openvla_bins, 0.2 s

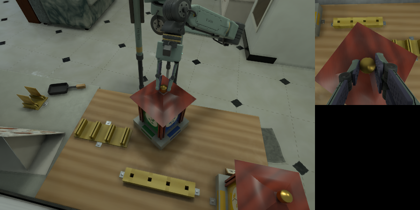R 25 -74 620, -14 92 37, -97 -21 13, 27. Base. Camera 724, 2 -61 -79

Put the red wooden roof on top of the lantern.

128 130 131 128 128 128 0 128 128 128
